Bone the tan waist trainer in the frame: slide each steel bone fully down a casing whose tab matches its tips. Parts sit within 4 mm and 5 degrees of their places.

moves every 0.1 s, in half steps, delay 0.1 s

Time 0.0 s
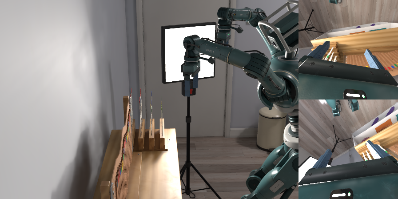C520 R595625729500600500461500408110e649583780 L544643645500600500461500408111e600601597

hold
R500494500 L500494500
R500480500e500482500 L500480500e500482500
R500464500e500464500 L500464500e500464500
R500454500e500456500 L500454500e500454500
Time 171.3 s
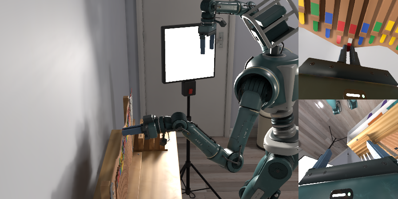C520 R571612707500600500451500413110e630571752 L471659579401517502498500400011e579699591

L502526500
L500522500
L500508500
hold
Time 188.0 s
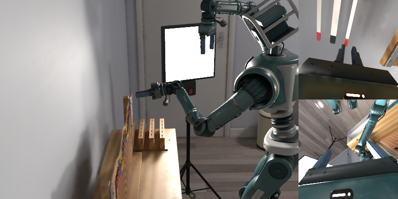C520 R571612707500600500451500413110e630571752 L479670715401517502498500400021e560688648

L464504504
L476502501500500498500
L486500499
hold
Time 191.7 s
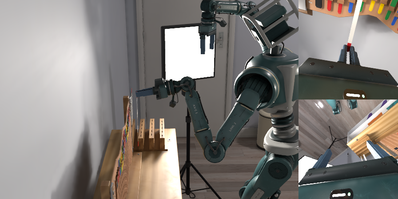C520 R571612707500600500451499413110e630571752 L483638626402517503497500400010e564691594

L491500390
L493500392
L493500390
L493500390
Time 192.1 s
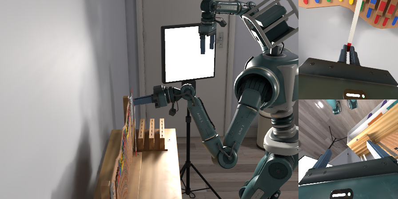C520 R571612707500600500451499413110e630571752 L482638602402518502497500400010e572691583

L493500390
L493500392
L493500390
L492490394
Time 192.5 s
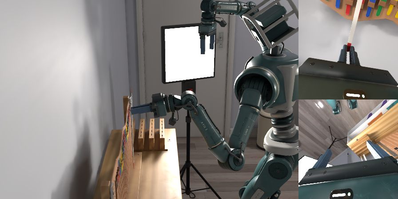C520 R571612707500600500451499413110e630571752 L480638578402518502498500400010e577689576

L492476398
L494456406
L496436416500500500500
L495422424
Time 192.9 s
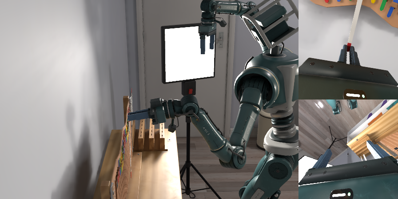C520 R571612707500600500451500413110e630571752 L478633556402518502498500400010e575682569

L495416426
L497418430
L497418430
L493426436
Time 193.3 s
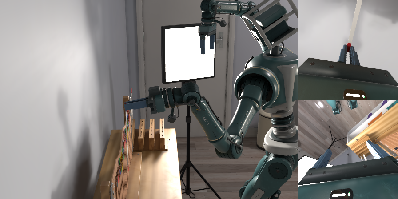C520 R571612707500600500451500413110e630571752 L477615539402518503497500400010e569666561

L488434443
L480454459
L465476473
L461494484
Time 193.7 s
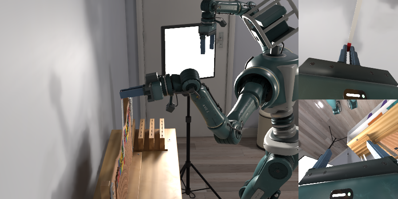C520 R571612707500600500451500413110e630571752 L474601527402518502497500400010e567649556

L470500491
L482502495
L492500500500500502500
hold
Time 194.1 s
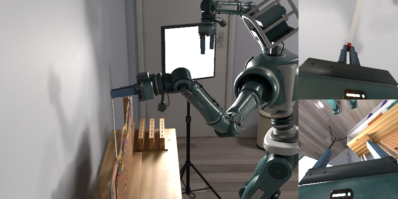C520 R571612707500600500451500413110e630571752 L468600525402518502498500400010e567642554

hold
hold
L500510498500500502509
L500518498
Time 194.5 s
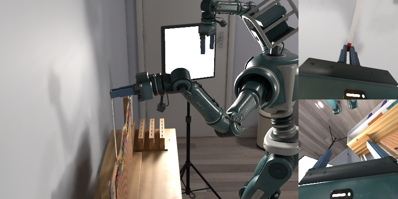C520 R571612707500600500451500413110e630571752 L468601525402518502498500400010e567643555

L498524498
L500528500500500500509
L502544500
L502562500
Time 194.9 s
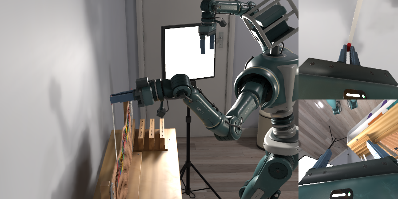C520 R571612707500600500451500413110e630571752 L468605525402517502498500400011e566647555

L502584500e511566514
L502602500e517574519
L504610502e519576523
L504610502
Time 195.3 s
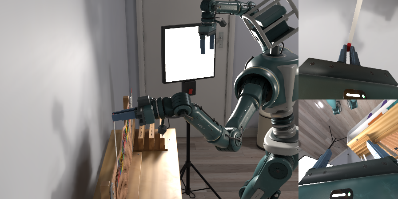C520 R571612707500600500451500413110e630571752 L469623525402517502498500400011e568661559

L504608500
L502602500
L502588500
L502572500
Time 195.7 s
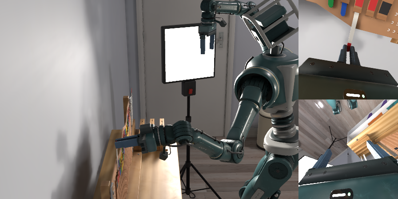C520 R571612707500600500451500413110e630571752 L469646525402517502498500400011e572676565

L502554500
L500540500
L502530500
L502526500
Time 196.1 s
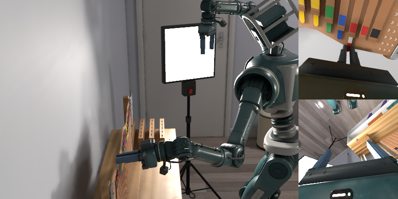C520 R571612707500600500451500413110e630571752 L469658525402517502498500400011e574681569

L500526500
L498524500
L498514500
hold
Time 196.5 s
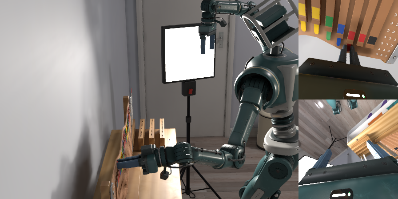C520 R571612707500600500451500413110e630571752 L470663525401517502498500400011e575683570

hold
hold
L514500499500500498514
L530496499
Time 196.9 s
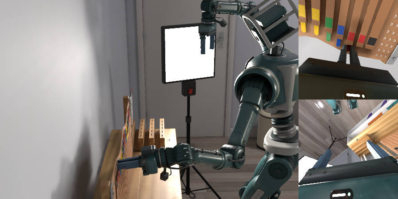C520 R571612707500600500451500413110e630571752 L470663525401517502498500400011e575683570

L544486506
L549478516
L538470542
L523464569
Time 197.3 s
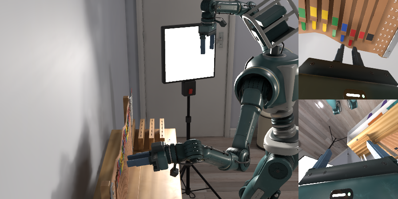C520 R571612707500600500451500413110e630571752 L479660527402518502498500400025e580687571

L510460591
L506458600
L502456602
L502458604
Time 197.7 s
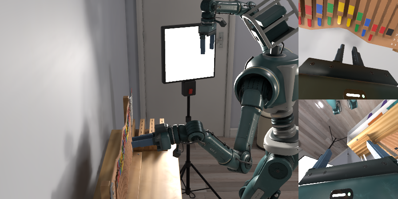C520 R571612707500600500451500413110e630571752 L482651547402518502498500400025e583692575

L502460606
L504464604
L504466604
L502468606
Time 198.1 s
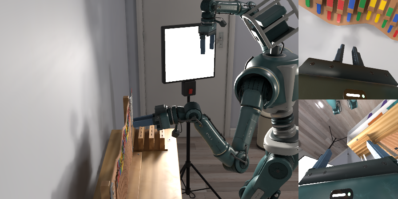C520 R571612707500600500451500413110e630571752 L482643570402517502498500400025e581693578

L501470608
L503474608e461494522
L503478610e459492526
L503482610
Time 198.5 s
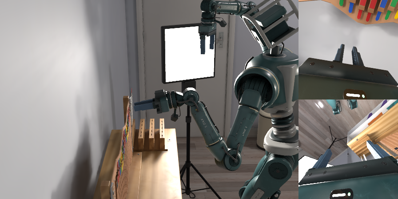C520 R571612707500600500451500413110e630571752 L483637593402517502498500400025e574693582

L503486610500500500500
L503492612
L501498612
L501502612
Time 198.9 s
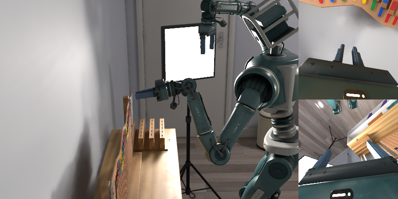C520 R571612707500600500451500413110e630571752 L484634618401517501499500400025e565690589

L501506612
L501512612
L499518612
L497522610
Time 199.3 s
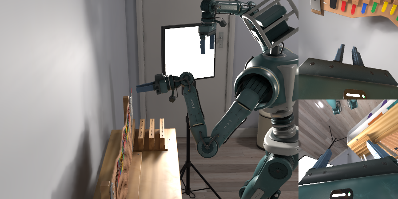C520 R571612707500600500451500413110e630571752 L484636642401517502498500400025e557689602

L497526608
L497530608
L498532606
L498536606e503500564
